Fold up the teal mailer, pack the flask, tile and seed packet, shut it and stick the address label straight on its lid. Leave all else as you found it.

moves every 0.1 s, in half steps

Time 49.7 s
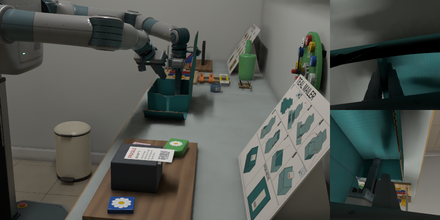C517 R501598681535569564409507542000e454534558 L517622696501600505486505401011e458545754

R485492400462446500500e488426464
R480492393458442501500e489488459
R477494383454436502500e493528464
R473494368451428503500e496522476
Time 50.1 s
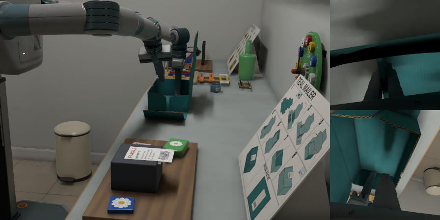C517 R499597663516583554401514508000e452526551 L517622696501600505486505401011e458545754

R473494349442420504500
R481496334440412496500
R496504325441408481500
R519512322449406466500
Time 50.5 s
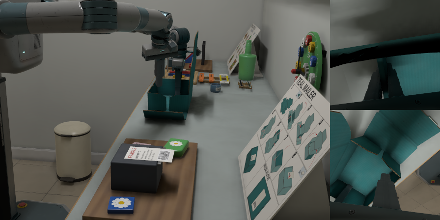C517 R496597637499596527411511457000e451523547 L517622696501600505486505401011e458544754

R536520325458406455500
R546524330463406449500
R551526337466406446500e450496396
R550536356471416448500e450508403
